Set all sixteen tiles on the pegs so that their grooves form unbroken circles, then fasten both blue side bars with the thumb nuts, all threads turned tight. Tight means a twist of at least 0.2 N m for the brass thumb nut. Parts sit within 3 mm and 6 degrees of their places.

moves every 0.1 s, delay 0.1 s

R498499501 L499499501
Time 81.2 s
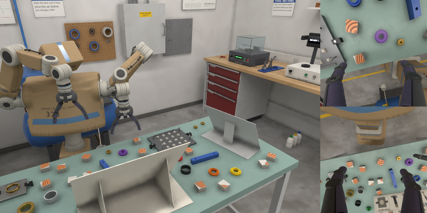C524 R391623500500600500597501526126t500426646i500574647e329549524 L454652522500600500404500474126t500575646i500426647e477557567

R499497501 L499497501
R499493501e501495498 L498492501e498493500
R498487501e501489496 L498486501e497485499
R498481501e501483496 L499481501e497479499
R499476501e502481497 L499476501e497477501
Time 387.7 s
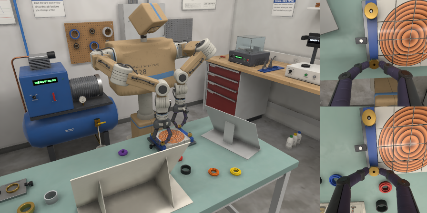C524 R503664509500600500600500505020t500482646i500519646e455572515 L529664555500600500401500483020t500520645i500483646e563554572

R500499502500559499500e502502500 L500499500499560500500
R500499502500557499500e501502501 L500499500499557500500e502503501
R500499501500552500500 L499499501500553500500
R500499501500543500500 L499499501500543500500
R499499501500531500500 L500499501500531500500
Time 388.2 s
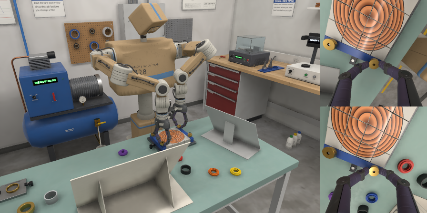C524 R503664510500600500565500424020t500482646i500519646e455574515 L529664555500600500427500569020t500519645i500483646e563554572

R499499501500516500500 L499499501500516500500
hold
R499499501499501500500 L500499501500501500500
hold
hold
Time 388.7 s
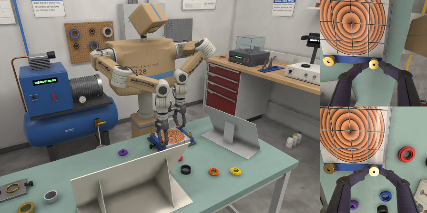C524 R503664510500600500547500412020t500482646i500519646e455575515 L529664555500600500443500582020t500519645i500483646e562553571

R499498501t500508497i500488496 Lt500492497i500511496
Rt500503499i500496499 L500498501t500497499i500504499
Rt500499500i500501500 Lt500501500i500499500
R499498501500498500500t500497500i500503500 L500499501500498500500t500503500i500497500
R499498501500486500500t500496500i500505500e503495501 L499499501500486500500t500504500i500496500
R500498502500471500500 L499499501500471500500
R500498502500456500500t500496500i500501500 L499499501500457500500t500501500i500496500
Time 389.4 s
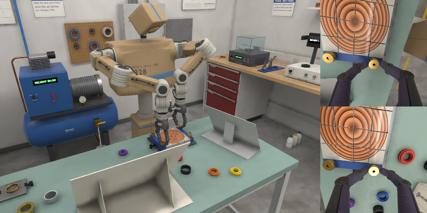C524 R503664509500600500565500424029t500478646i500524646e455573515 L529664555500600500427500569029t500524646i500479647e563554572

R499499501500446500500i500500501 L500499501500447500500
R499499501501442500500e505487503 L499499501500442500500t500501500
R499499502501442500500 L499499502500442499500
R499498502500440500500 L499499502500440499500
R499499501500441499500i500501500 L499499501500441500500
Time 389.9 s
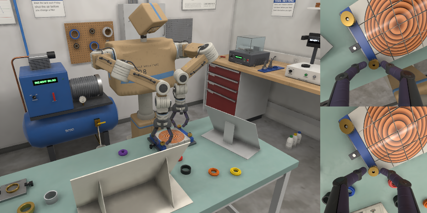C524 R503664510500600500598500518032t500475646i500524647e457567516 L529664555500600500404500472032t500525646i500476647e567560572

R499499501500440500500 L500499501500440500500
R499499501500441500500e505494504 L500500501500441499500e504510501
R499498501500441500500e502499501 L499500501500441499500
R499498501500440500500 L499499501500441500500
R499499501500440500500e502502501 L499499501500440500500
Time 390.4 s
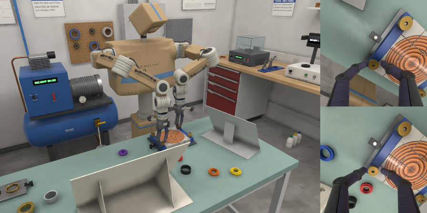C524 R503664510500600500527500596033t500475646i500525647e458563517 L529665555500600500482500402033t500525646i500476647e571567573

R499499501500442500500e501503499 L499499502500442500500
R498499501500442500500e501501500 L499499502500442500500
R499499501500441500500e501501502 L499499501500441500500e501506502
R499499501500441500500e501501500 L499499501500441500500e498500500
R499499501500441499500e500502501 L499499501500442500500
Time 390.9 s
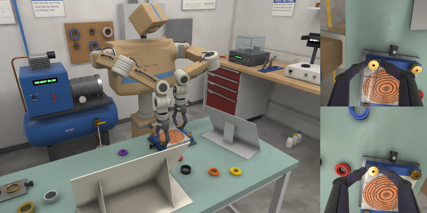C524 R503665509500600500420500560033t500475646i500525647e458563517 L529665555500600500585500448033t500525646i500476647e572570574

R499498501500441499500e500502500 L499499501501441500500e499501499
R499498501499442500500e501502500 L500499501501441500500e498500499
R499499501499441500500e501502501 L500499501500442500500e499500500
R499500501500440500500e501503501 L499499501500441500500e499499500
R499499501500441500500e501503502 L499499501500442500500
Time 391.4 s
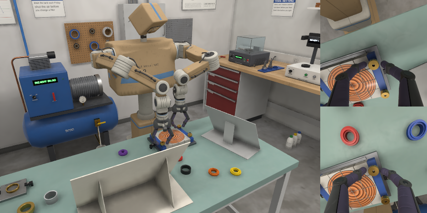C524 R503665509500600500406500466033t500475646i500525647e458564517 L529665555500600500591500542033t500525646i500476647e572571574

R499499501500442500500e501501501 L499499501500442500500e500499501
R499499501500443500500e502500500 L500500502500443500500
R499498501500446499500 L499499501500446500500
R499499501500457500500 L499499501500457500500
R499499501500469500500 L499499501500469500500
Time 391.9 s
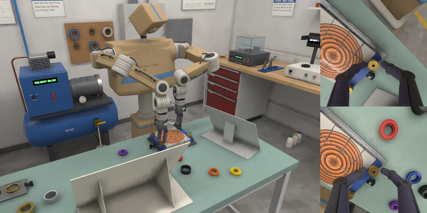C524 R503665509500600500475500403033t500475646i500525647e458562518 L529665555500600500516500599033t500525646i500476647e572573575

R499498501500483500500 L500499501500483500500
hold
hold
hold
Rt500506500i500494500 Lt500496500i500505500
hold
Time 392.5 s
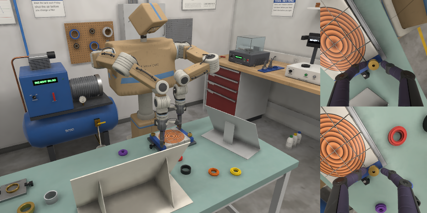C524 R503665509500600500490500400027t500478646i500522647e459561518 L529665555500600500501500600029t500523646i500478647e573574575

R499499501t500506500i500494500 Lt500496500i500505500
Rt500506500i500493500 Lt500496500i500505500
Rt500502499i500496499 Lt500496500i500501500
Rt500506497i500490496 Lt500499500i500503499
Rt500510495i500484493 Lt500496499i500509497
Rt500512496i500483493 Lt500492497i500516494
R499498501500507500500t500512496 L499498502500507500500t500490496i500517494
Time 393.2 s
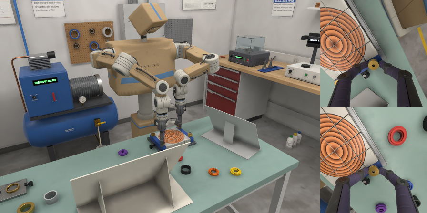C524 R503665509500600500490500401020t500481646i500518647e459561518 L529665555500600500501500600022t500520646i500481647e573574575

R499498501500521500500 L499498502500521500500t500489496i500517494e497494498
R499498501500537500500 L499498502500537500500
R499498501500549500500 L499498501500549500500
R499499501500556500500 L499498501500556500500e496489497
R499498501499559500500 L500498501500559500500
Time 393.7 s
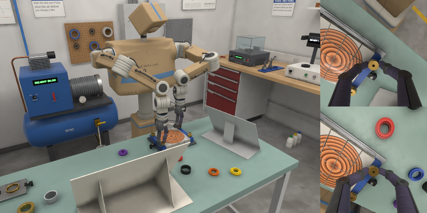C524 R503665509500600500436500423019t500482646i500518647e457566516 L529665555500600500557500582020t500519646i500482646e571570574

R499498501499560500500 L500498502500560500500
R499498501500560500500 L499498501500560500500e494487497
R499498501500560500500 L499498501500560500500
R499499501500559500500 L499498501499559500500
R499498501500559500500e499506501 L500498501499559500500
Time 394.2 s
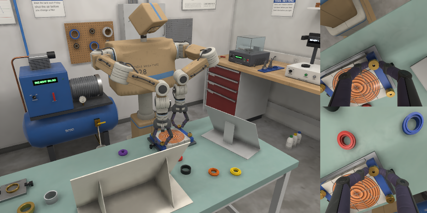C524 R503665509500600500403500522019t500482646i500518647e455572515 L529665555500600500599500486020t500519646i500482646e569564573

R499498501500560500500e502501501 L500498501500560500500
R499498501500559500500e504499501 L499498501500559500500
R499498501500559500500e501499502 L499498501500560500500
R499498501500559500500 L499498501500560500500
R499498501500559500500e502502501 L499498501500559500500e491488498
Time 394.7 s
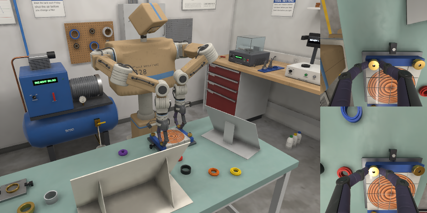C524 R503665509500600500487500599019t500482646i500518647e455573515 L529665555500600500521500402020t500519646i500482646e565558572

R499498501500559500500e502497502 L499498501500558500500
R499498502500560500500e503498501 L499498501499560500500e499495500
R499498502500560500500e502501501 L499498501500560501500e502502500
R499498501500559500500e501501501 L499498501500559500500e502502500
R499498501500559500500e502500501 L499498501500559500500e501501499
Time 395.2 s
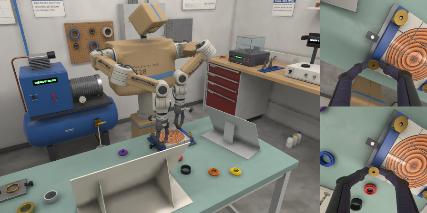C524 R503665509500600499575500566019t500482646i500518647e455573515 L529665555500600501431500428020t500519646i500482647e563556571

R499498502500560500500e502501502 L499498501500560500500
R499498501500560499500e501501501 L499498501500560501500e500500501
R499498501500560499500e501500500 L499498502499560501500e503501501
R499498501500559500500e502499501 L499498502499558500500e504502500
R499498501500555500500 L499498501500555500500
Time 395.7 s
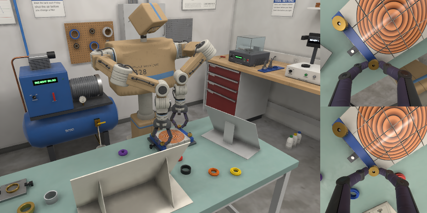C524 R503665509500600500592500462019t500482646i500518647e455573515 L529665555500600500405500530020t500519646i500482647e563555571

R499498501500547499500 L499498501500548500500
R499498501500536499500e500505500 L499498501500537500500
R499498501500523500500 L499498501500523500500e500499500
R499498501500510500500 L500498502500510500500
R499498501500503500500
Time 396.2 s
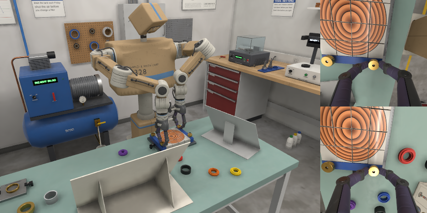C524 R503665509500600500548500412019t500482646i500518647e454575515 L529665555500600500445500584020t500519646i500482647e562554571

hold
hold
R499497501t500506498i500492497 Lt500495498i500509497
Rt500499500i500499500 L499497501t500501500i500501500
R499497501t500498500i500502500 Lt500502500i500498500
R499497501500497500500t500496500i500504500 L499498501500498500500t500504500i500496500
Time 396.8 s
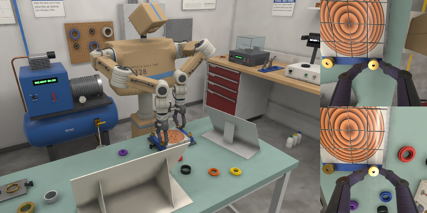C524 R503665509500600500547500412022t500480646i500519647e454575515 L529665555500600500445500584023t500520646i500481647e562554571

R499498502500485500500t500495500i500506500 L500498501500486500500t500505500i500495499
R499499502500471500500 L500499501500471500500i500495499
R499499501500457500500i500503500 L500499501500456500500t500502500i500497499
R499499501500447500500 L500499501500447500500i500499500
R500498502500444500500e506487503 L499499501500443500500
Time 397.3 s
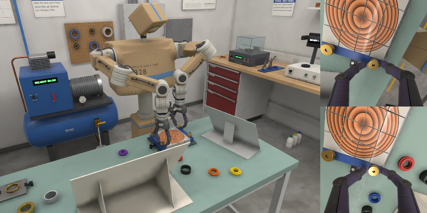C524 R503665509500600500584500445033t500475646i500525647e455572515 L529665555500600500412500547033t500525646i500475646e565557572

R499498502500441500500 L499499501500441499500
R499498501500441500500 L500499502500441499500
R499499501500442500500 L499499501500442500500e504509501
R499499501500441499500 L499499501500441500500
R499499501500441499500 L500499501500441499500
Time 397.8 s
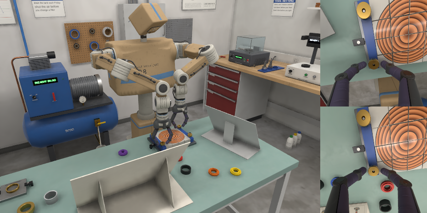C524 R504664509500600500587500549033t500474646i500525647e457565517 L529665555500600500417500444033t500525646i500475646e569563573

R499499501500441500500e504497503 L499499501500441499500
R499498502500441500500e501502500 L499498501500441500500
R499498501499440500500e500504499 L499499501500440500500
R499498501499441500500 L500499501500440500500
R499499501500442500500e503499502 L499499501500442500500
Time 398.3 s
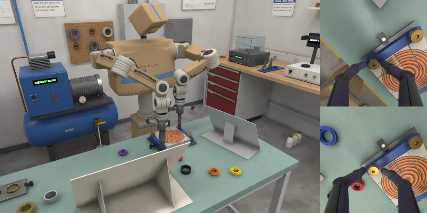C524 R503664509500600500496500600033t500474646i500525647e458563517 L529665555500600500513500401033t500525646i500475646e571569574

R499499501500440500500e501503500 L499499501500440500500e500507500
R499499501500441500500e500504500 L499499501500441499500e498500500
R499499501500441500500e502503500 L499499501500441499500
R499499501500440500500e501503500 L499499501500440500500e500499501
R499499501499440500500e501503500 L500499501500440500500
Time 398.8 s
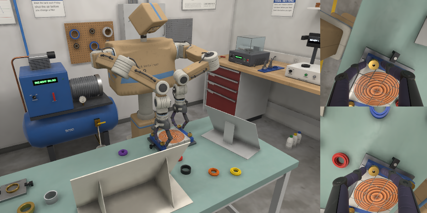C524 R503665509500600500409500541033t500474646i500525647e458564517 L529665555500600500594500467033t500525646i500475646e572571574

R499498501499441499500e500500499 L500498501500441500500e501499500
R499498502500441500500e501500501 L500499502500441500500e501498501
R499498501500441500500e502500501 L499499501500441500500
R499499501500441500500e501502500 L499499501500441500500e499499500
R499499501500443500500e501503500 L500499501500443500500
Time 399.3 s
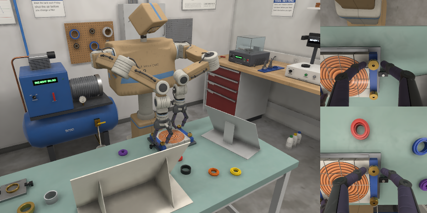C524 R503664509500600500422500438033t500474646i500525647e458564517 L529665555500600500572500569033t500525646i500475646e571571574

R499499501500447500500 L500499501500447500500
R499499501500458500500 L500498501500458500500
R499498501500469500500 L499498501500469500500
R499498502500483500500 L499499501500483500500e500499500
R499498501
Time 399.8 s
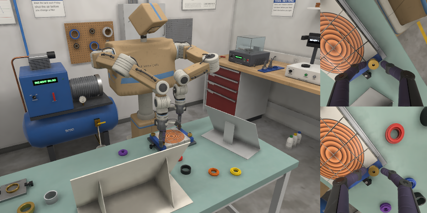C524 R503665509500600500489500401033t500474646i500525647e459561518 L529665555500600500503500600033t500525646i500475646e572574575

hold
hold
Rt500506500i500494500 Lt500496500i500505500
R499499501
Rt500506500i500494500 Lt500496500i500505500
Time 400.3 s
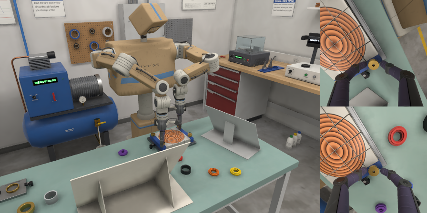C524 R503665509500600500490500400025t500479646i500521647e459561518 L529665555500600500501500600027t500522646i500478646e572573575

Rt500506500i500494500 Lt500496500i500505500
Rt500502499i500498499 Lt500496500i500505500
Rt500505498i500492497 Lt500501500i500501500
Rt500509496i500486494 Lt500497499i500506498
Rt500512495i500483493 Lt500492497i500512495
R499498501500502500500 L499499502500502500500t500489496i500516494
R499498501500514500500 L499499502500514500500
R499498501500529500500t500511496 L499498501500529500500i500516494
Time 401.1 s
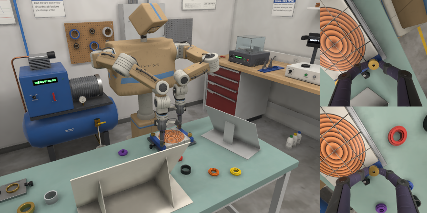C524 R503665509500600500487500401019t500482646i500518646e459562518 L529665555500600500505500600020t500518645i500482646e572573574

R499498501500543500500 L499498501500543500500t500490497
R499498501500553500500 L499498501500553500500
R499498501499558500500 L499498501500558500500
R499498501499559500500 L499498501500559500500e495487497
R499498501500560500500 L499498502500560500500
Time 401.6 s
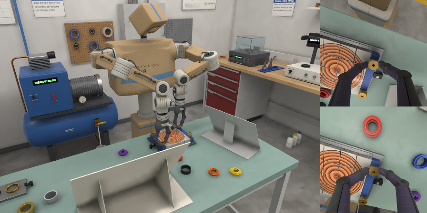C524 R504665509500600500415500448019t500482646i500518646e456568516 L529665555500600500581500559020t500519646i500482646e570568573

R499498501500559500500 L499498502500560500500
R499498501500559500500 L499498501500559500500
R498498501500560500500e500507500 L499498501500559501500e495488498
R499498502500558500500e501500502 L499498501500558500500
R499498502500559500500e501498502 L500499502500559500500
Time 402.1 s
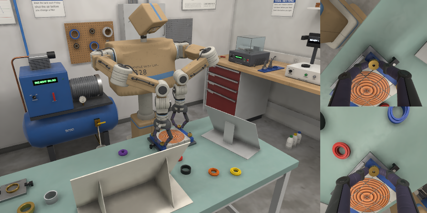C524 R503665509500600500415500553019t500482646i500518646e455573515 L529665555500600500589500455020t500519646i500482646e567562572

R499498501500559500500 L500498502500560500500
R499498501500560500500e502502501 L500498501500560500500
R499498502500560500500e502498501 L500498501500560500500
R499498502500559500500e503498501 L499498501500560500500
R499498501500558500500e502501502 L499498501500558500500e497494500
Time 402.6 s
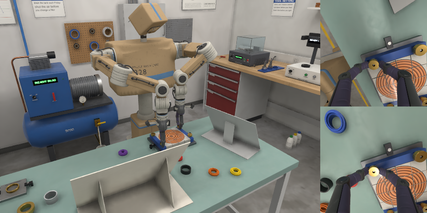C524 R503665509500600500508500600019t500482646i500518646e455573515 L529665555500600500500500400020t500519646i500482646e563556571

R499498501500560500500e501500502 L500498501500560501500
R499498502500559500500e502500501 L500498501500559501500e502501500
R499498501500560500500e501500502 L499498501499559500500
R499498501500559500500e501502501 L499498501499558500500e502502500
R499497501500560500500e500501502 L499498501500560500500
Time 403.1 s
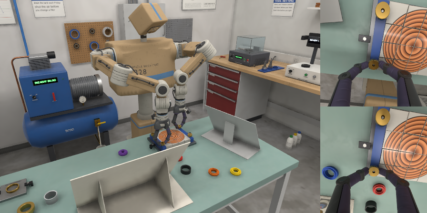C524 R503665509500600500593500538019t500482646i500518646e455573515 L529665555500600500411500454020t500519646i500482646e563555571

R499497501500560500500e501499501 L499498501500560500500e503501500
R499498501500560499500e502499500 L499498501500560500500
R499498501500557499500 L499498501500557500500e501503500
R499497501500552500500 L499498501500552500500
R499498501500543500500e502506501 L499498501500543500500
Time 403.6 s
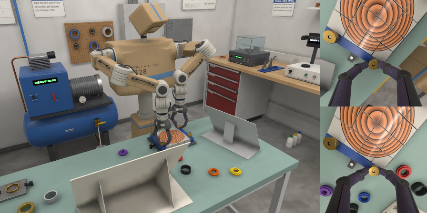C524 R503665509500600500578500437019t500482646i500518646e454575515 L529665555500600500417500556020t500518646i500482646e563555571

R499498501500532500500 L499498501500532500500
R499497501500517500500 L499498501500517500500
hold
hold
R499497501t500509497i500488496 Lt500492497i500512496
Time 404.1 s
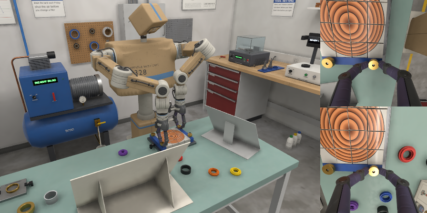C524 R503665509500600500548500412020t500482646i500518646e454575515 L529665555500600500445500583020t500518646i500482646e561554571

Rt500503499i500496499 L499497501t500497499i500504499
Rt500499500i500501500 Lt500501500i500499500
R499497501500498499500t500497500i500503500 L500497501500498500500t500503500i500497500
R499497501500486499500t500495500i500505500 L500498501500486500500t500505500i500496500
R499498501500471500500 L500499501500471500500t500505500i500495500
R499499502500457500500 L499499501500457500500i500497500
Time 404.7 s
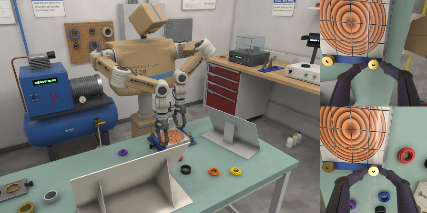C524 R503664509501600500560500420028t500477646i500522647e454574515 L529665555500600500433500574028t500523646i500478647e563555571

R499499502500447500500 L500499501500447500500
R499499501499442500500e507487502 L500499502500442500500
R499499501500442500500 L500499502500442499500
R499498502500441500500 L499499501500442499500
R499498502500441500500 L499499501500441500500
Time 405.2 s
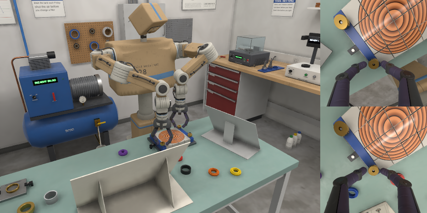C524 R503665509500600500600500508032t500475646i500524647e456568516 L529665555500600500401500483033t500525646i500476647e567561572

R499499501500442500500e507488504 L500499501500442500500
R499499501500441500500 L500499501500441499500
R499498501500442500500e503497502 L499499501500441499500e501509500
R499498501500442500500e502501500 L499499501500441499500
R499499501500440500500e502503501 L499499501500440500500
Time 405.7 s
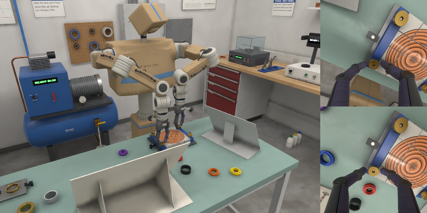C524 R503665509500600500538500592032t500475646i500524647e458564517 L529665555500600500470500405033t500525646i500476647e570567573

R499499501499441500500e502501501 L499499501500441500500
R499499502499442499500e499501499 L499499501500442500500
R499498501500440500500e501502500 L499499501500441500500
R499498501500441500500e502503501 L500499502500441500500e500503499
R499499501500440500500e502501501 L500499501500440499500
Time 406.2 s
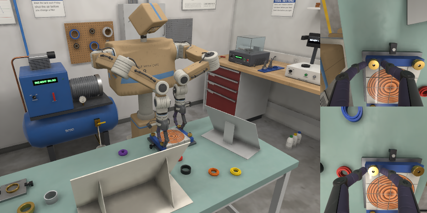C524 R503665509500600500428500569032t500475646i500524647e458564517 L529665555500600500578500438033t500525646i500476647e572571574

R499499501500440500500e501502501 L499499501500440500500e497497499
R499499501500441500500 L499499501500441500500
R499498501500441500500e501498500 L500498501500441500500e499498501
R499498501499440500500e500502500 L500499501500440500500e499499500
R499499501500440499500e500504500 L499499501500440500500e500498499
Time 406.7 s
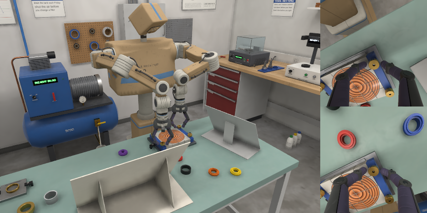C524 R503665509500600500403500477032t500475646i500524647e458563517 L529665555500600500595500531033t500525646i500476647e571571574

R499499501500441500500e501502500 L499498501500440500500e501500501
R499499501500444500500 L499498501500444500500
R499499502500447500500 L499499501500447500500
R499498502500458500500 L500499502500458500500e503505502
R499498501500469499500e501498501 L500499502500469500500
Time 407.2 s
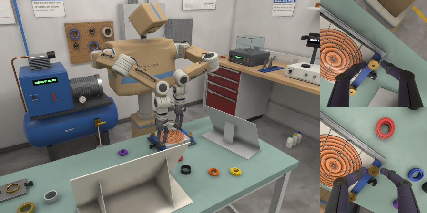C524 R503665509500600500470500405032t500475646i500524647e459561518 L529665555500600500522500598033t500525646i500476647e572573575

R499499501500484499500 L499499501500484500500
R498499501500495500500 L499499500500495500500
hold
hold
Rt500506500i500495500 Lt500495500i500506500
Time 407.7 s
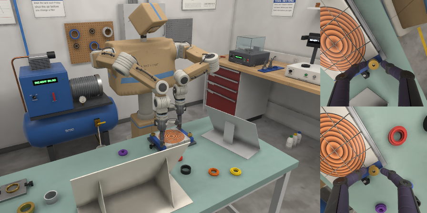C524 R503665509500600500490500400032t500475646i500524647e459561518 L529665555500600500501500600033t500525646i500476647e572573575

hold
Rt500506500i500495500 Lt500495500i500506500
Rt500506500i500495500 Lt500495500i500506500
Rt500503499i500496499 Lt500499500i500502499
Rt500507497i500489496 Lt500496498i500508497
Rt500511495i500483493 Lt500492497i500514495
Lt500489496i500517493
R499499501500502500500t500512496i500483494 L499498502500502500500
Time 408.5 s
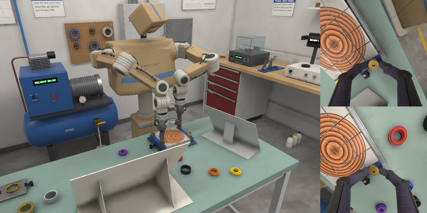C524 R503665509500600500490500400020t500482646i500519646e459561518 L529665555500600500501500600020t500519646i500482647e572573575

R499498501500514500500 L499498502500514500500t500489496i500517494
R499498501500529500500 L499498502500529500500
R499498501500544500500 L499498501500544500500
R499498500499553500500 L499498501500553500500
R499499500499558500500 L499498501500557500500e497489498
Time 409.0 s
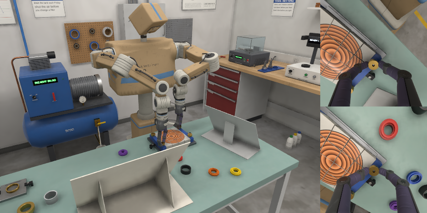C524 R503665509500600500444500417020t500482646i500519646e457564517 L529665555500600500549500587020t500519646i500482647e572571574

R499499501500559500500 L500499501500559500500
R499498501500560500500 L499498501500561500500
R499498501500558500500 L499498501500559500500e495487497
R499499501500559500500 L499498501500559500500
R498499501500558500500e499507501 L499498501500558500500
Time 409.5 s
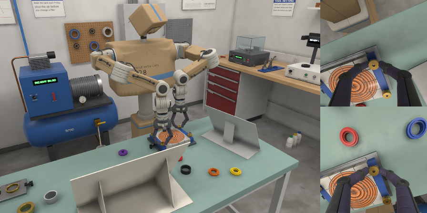C524 R504665509500600500401500512020t500482646i500519647e455572515 L529665555500600500600500496020t500519646i500482647e569565573

R498498501500559500500 L499498501500559500500
R498498501500560500500e503503500 L500498501499559500500
R498498501500559500500e503500502 L500498501499559500500e493487500
R499498502500559500500e502498502 L499498501500560500500
R499499502500558500500 L499498501500559500500
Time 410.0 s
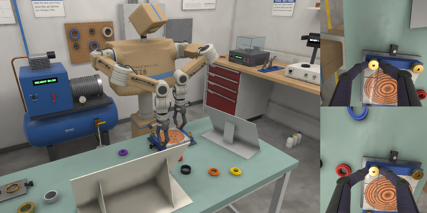C524 R504665509500600500465501594020t500482646i500519647e455572515 L529665555500600500542500409020t500519646i500482647e565558572

R498498501500560500500e502502501 L499498501500560500500
R498498501501560500500e502499501 L499498501500560500500e496495499
R499498502500559500500e503498502 L499498501500559500500
R499498502500559500500e502500501 L499498501500558500500e502499500
R499498502500559500500e501502502 L499498502499558500500
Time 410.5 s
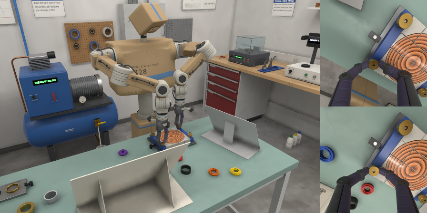C524 R503665509500600499568501574020t500482646i500519647e455573515 L529665555500600500438501421020t500519646i500482647e563555571

R499498502500560500500e501501501 L499498501500560501500e501501499
R499498502500559499500e501499501 L499498501500560500500e501501501
R499498501500559499500e501500501 L499498501500559500500e505503502
R499498501500558500500e502501502 L499498502500558500500
R500498501500557500500e502501502 L499498501500556501500e502500500
